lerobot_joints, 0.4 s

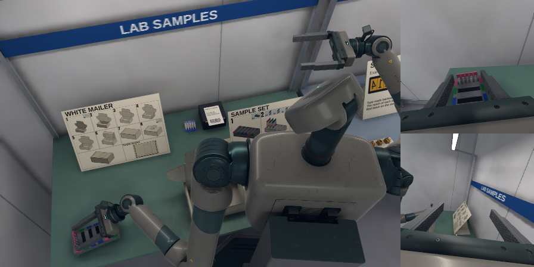R joints 53 38 -30 114 -58 57 -38, 526 -41 562, -7 100 -7, 100 7 4, 128. L joints -27 2 55 110 139 72 -104, -1 758 64, -42 82 -39, 89 45 -1, 74. Torso joints 904. Base. Camera -359 239 1292, 58 5 -81, 6 -100 -2
{"right_j1.pos": 52.7, "right_j2.pos": 38.5, "right_j3.pos": -30.4, "right_j4.pos": 114.3, "right_j5.pos": -58.0, "right_j6.pos": 57.4, "right_j7.pos": -38.1, "right_grip.pos": 100, "left_j1.pos": -26.7, "left_j2.pos": 2.0, "left_j3.pos": 54.7, "left_j4.pos": 109.6, "left_j5.pos": 138.6, "left_j6.pos": 71.5, "left_j7.pos": -103.6, "left_grip.pos": 58, "t1.pos": 903.6, "forward.pos": 0.0, "left.pos": 0.0, "turn_left.pos": 0.0}

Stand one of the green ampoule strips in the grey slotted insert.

{"right_j1.pos": 52.8, "right_j2.pos": 38.5, "right_j3.pos": -30.4, "right_j4.pos": 114.4, "right_j5.pos": -58.0, "right_j6.pos": 57.4, "right_j7.pos": -38.1, "right_grip.pos": 100, "left_j1.pos": -29.8, "left_j2.pos": -0.7, "left_j3.pos": 50.0, "left_j4.pos": 120.7, "left_j5.pos": 138.2, "left_j6.pos": 67.7, "left_j7.pos": -105.6, "left_grip.pos": 62, "t1.pos": 903.4, "forward.pos": 0.1, "left.pos": 0.0, "turn_left.pos": 0.0}
